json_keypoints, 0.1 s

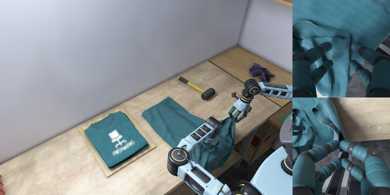R 420 -210 1045, 0 25 -97, -18 -95 -25, 0, tips 18 -9 129, 19 5 128, -19 5 128, -19 -5 128. L 424 -24 920, 4 -6 -100, -85 -52 0, 32, tips 19 24 131, 19 -24 131, -19 -24 131, -19 24 131. Base. Camera 1 625 2049, 61 -37 -71, -56 -83 -5
{"right": {"points": [420.0, -240.4, 1161.3, 421.6, -200.5, 1047.7, 418.1, -219.6, 1042.7], "thumb": [18.3, -9.2, 129.1], "index": [18.6, 4.7, 127.7], "middle": [-18.6, 5.3, 128.2], "ring": [-18.6, -4.6, 127.9]}, "left": {"points": [419.3, -17.2, 1039.8, 401.6, -37.7, 920.1, 445.8, -10.5, 920.1], "thumb": [18.8, 24.2, 131.2], "index": [18.6, -23.9, 131.3], "middle": [-18.6, -23.5, 131.2], "ring": [-18.6, 23.7, 131.0]}, "base": [0.0, 0.0, 0.000]}

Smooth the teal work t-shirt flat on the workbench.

{"right": {"points": [420.0, -240.2, 1161.4, 421.6, -200.2, 1047.8, 418.1, -219.3, 1042.8], "thumb": [18.7, 9.5, 118.3], "index": [18.6, -20.4, 111.4], "middle": [-18.6, -20.8, 110.4], "ring": [-18.6, 21.2, 110.4]}, "left": {"points": [417.6, -19.6, 1023.3, 400.1, -40.2, 903.5, 444.2, -13.1, 903.6], "thumb": [18.8, 24.3, 131.2], "index": [18.6, -24.0, 131.3], "middle": [-18.6, -23.7, 131.2], "ring": [-18.6, 23.9, 131.0]}, "base": [0.0, 0.3, 0.000]}
